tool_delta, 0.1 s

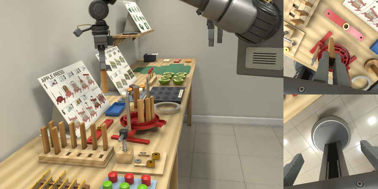R 319 146 1217, 0 100 0, 53 0 85, 110. L -161 197 1055, 0 100 -1, -13 1 99, 9. Base. Camera 511, -1 29 96, 100 5 0

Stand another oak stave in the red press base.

R500499500 L459502538499500525491
